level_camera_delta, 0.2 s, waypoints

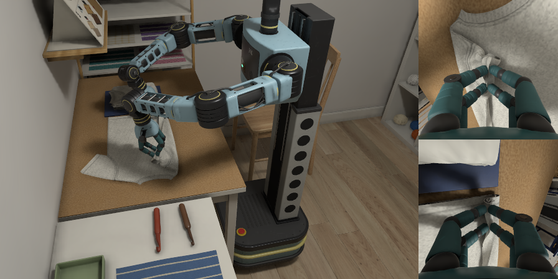R -223 829 1302, 45 89 10, 87 -46 19, 0, tips 19 -9 128, 19 7 128, -19 9 129, -19 -6 128. L -198 814 1010, 23 97 -1, -97 23 -2, 0, tips 19 9 129, 19 -7 128, -19 -8 129, -19 6 128. Base. Camera 1640, 0 60 80, 100 0 0

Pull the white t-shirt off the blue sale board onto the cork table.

R497504500501500495500t500519489i500471480m500469479r500528480 L485512496501505494500t500480489i500529480m500531478r500471479 B500500500
